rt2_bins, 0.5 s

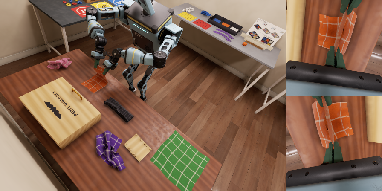R 600 -58 108, 43 19 -88, 90 0 43, 2. L 601 48 115, 43 -22 -88, -90 0 -44, 3. Base. Camera 1206 751 1005, -57 -29 -76, -63 75 19

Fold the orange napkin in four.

0 103 128 128 128 128 128 253 103 128 128 128 128 128 255 152 128 128
